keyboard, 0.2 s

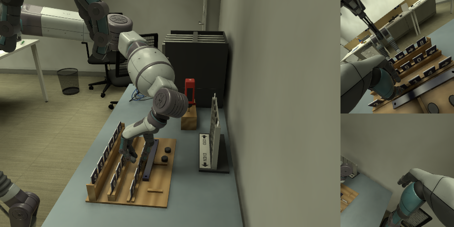R -171 94 398, 0 100 0, 100 0 -8, 119, tips 21 -14 152, 30 130 154, 6 130 155. L -111 580 769, 1 100 1, 100 -1 -10, 14, tips 21 -41 153, 30 -75 155, 6 -75 154. Base. Camera 1433, 0 47 88, 100 0 0

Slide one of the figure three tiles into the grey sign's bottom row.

L> f13 x1
